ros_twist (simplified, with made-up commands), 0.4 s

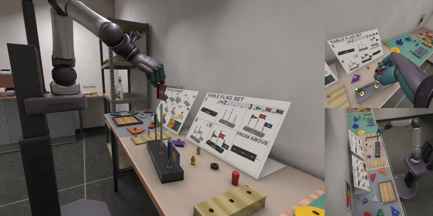R 341 -494 325, 46 24 -86, 46 -89 0, 3, tips 15 35 124, 16 60 125, 7 45 63, -10 42 56, -22 42 51. Base. Camera -15 -1025 353, 57 80 -19, 82 -58 0

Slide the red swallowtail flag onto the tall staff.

twist: {linear: {x: -0.001, y: -0.020, z: -0.032}, angular: {x: 0.00, y: 0.00, z: -0.01}}
gripper: {position: 0.000}
thumb: {thumb_x: 0.000, thumb_y: 0.000, thumb_z: 0.000}
index: {index_x: 0.000, index_y: 0.000, index_z: 0.000}
middle: {middle_x: 0.000, middle_y: 0.000, middle_z: 0.000}
ring: {ring_x: 0.000, ring_y: 0.000, ring_z: 0.000}
little: {little_x: 0.000, little_y: 0.000, little_z: 0.000}
cmd_vel: {linear: {x: 0.000, y: 0.000}, angular: {z: 0.000}}
